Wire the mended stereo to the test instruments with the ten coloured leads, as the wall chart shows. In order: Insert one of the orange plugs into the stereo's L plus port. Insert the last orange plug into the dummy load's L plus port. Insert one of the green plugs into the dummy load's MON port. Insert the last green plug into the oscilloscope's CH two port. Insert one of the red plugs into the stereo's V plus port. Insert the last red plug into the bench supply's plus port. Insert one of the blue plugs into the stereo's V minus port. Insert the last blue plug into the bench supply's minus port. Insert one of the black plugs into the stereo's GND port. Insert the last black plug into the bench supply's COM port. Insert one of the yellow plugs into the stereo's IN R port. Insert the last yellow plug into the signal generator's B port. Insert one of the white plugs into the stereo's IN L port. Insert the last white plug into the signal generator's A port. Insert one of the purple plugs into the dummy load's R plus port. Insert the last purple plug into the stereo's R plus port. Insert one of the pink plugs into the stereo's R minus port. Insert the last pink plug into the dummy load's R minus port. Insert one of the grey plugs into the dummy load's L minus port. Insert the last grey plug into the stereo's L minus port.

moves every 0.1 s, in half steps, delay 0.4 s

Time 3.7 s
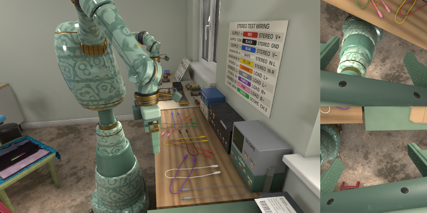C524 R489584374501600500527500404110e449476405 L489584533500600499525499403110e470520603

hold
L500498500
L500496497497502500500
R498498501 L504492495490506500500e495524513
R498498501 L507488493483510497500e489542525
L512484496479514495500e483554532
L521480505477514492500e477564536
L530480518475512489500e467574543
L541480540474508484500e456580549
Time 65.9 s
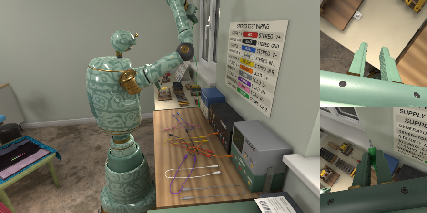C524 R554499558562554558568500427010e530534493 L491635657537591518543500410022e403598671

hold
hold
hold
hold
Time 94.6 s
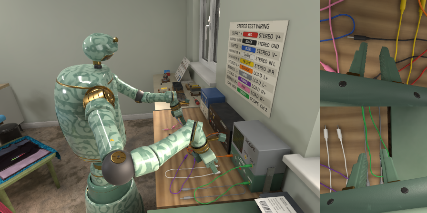C524 R545639399540591509523500403022e466588351 L533656524541591498495500400022e455619570

hold
B500500499
B503504491
B508510477
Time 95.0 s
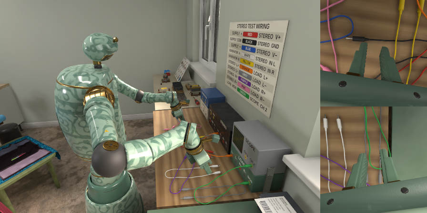C524 R540639399540591511525500403022e463578348 L534656524541591498495500400022e455619570

B513516460
B517521447
B520525437
B522527433
B522527432
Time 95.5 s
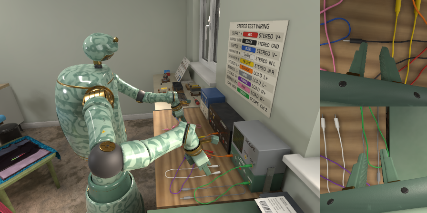C524 R539639396540591510522501402022e460578348 L536656522541591497492500400022e459619570

B521526436
B518522445
B514517458
B509511473
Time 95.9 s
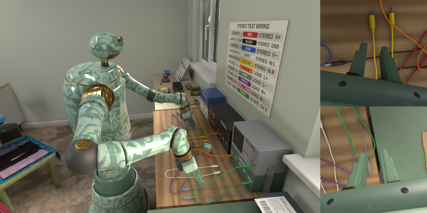C524 R529639386541591502504501400022e442578352 L548656509540591489474500403022e481619571

hold
hold
hold
hold
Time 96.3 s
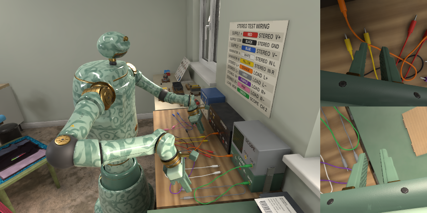C524 R517639377541591495487500401022e425578359 L558656495537591483457500410022e503619567

hold
L503500480500502500500
L509500457500506500500
L513500432500510500500
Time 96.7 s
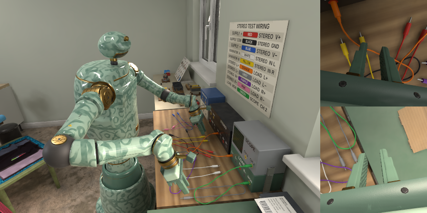C524 R516639376541591495486500401022e425578359 L558656494537591482457500410022e504619567

L517504414500512500500
L517510414500512500500
L512518425500512500500
L508528453
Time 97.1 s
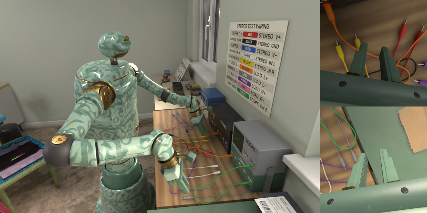C524 R516639376541591495486500401022e425578359 L559656490536591481455500411022e505619563

L504532478499504498500
L501520494
hold
hold
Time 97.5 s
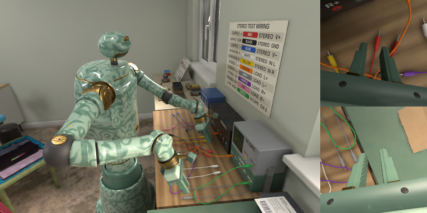C524 R516639376541591495486500401022e425578359 L563659471534592479447500415022e507615544

hold
L501516502500498500500
L501530502500496500500
L501536504500496500500
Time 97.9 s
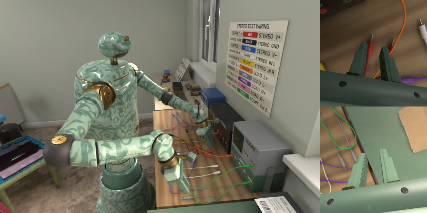C524 R516639376541591495486500401022e425578359 L563663470534591478446500416022e506615544

L501534504500496500500
L501532502
L500528500
L498516501
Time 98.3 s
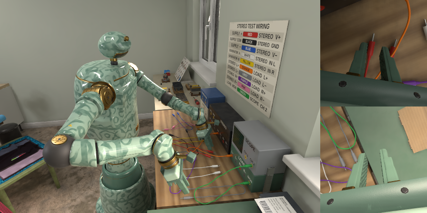C524 R516639376541591495486500401022e425578359 L564667470535591479447500415022e505616543

hold
hold
L500500500500500500477
hold
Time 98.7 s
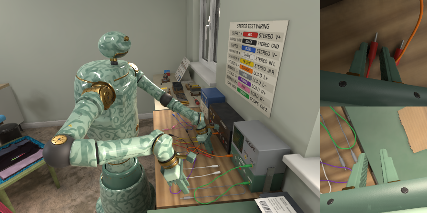C524 R516640376541591495486500401022e425578359 L564674470535591479448500414022e504618541

hold
hold
hold
hold
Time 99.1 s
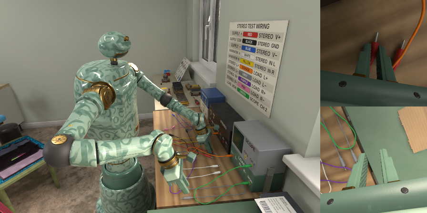C524 R516639376541591495486500401022e425578359 L564674470535591479448500414011e504618542

L497478502
L495454503
L493436505
L489426505499500498500e515486521
L483414507498498497500
L475406510498498497500
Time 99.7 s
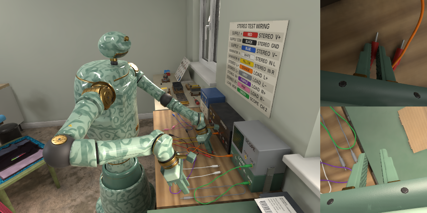C524 R516640376541591495486500401022e425578359 L564673470535591479448500414010e504618542

L470400514498496497500
L469396515499496496500
L468394513498496494500
L468396513497496495500
